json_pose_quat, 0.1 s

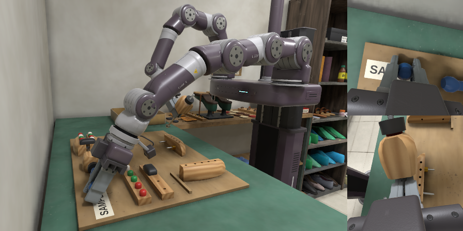R 392 -18 139, -18 68 -71, 97 24 -1, 7. L 735 254 30, 50 0 -87, 0 -100 0, 27. Base. Camera 778 733 298, -43 -88 -19, -90 44 3
{"right": {"position": [0.392, -0.018, 0.139], "rotation": [0.303, -0.570, -0.728, -0.232], "gripper": 0.007}, "left": {"position": [0.735, 0.254, 0.030], "rotation": [0.002, -0.966, -0.001, -0.259], "gripper": 0.027}, "base": [0.000, 0.000, 0.000]}

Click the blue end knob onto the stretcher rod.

{"right": {"rotation": [0.304, -0.569, -0.728, -0.233], "gripper": 0.000}, "left": {"position": [0.735, 0.254, 0.033], "gripper": 0.000}}
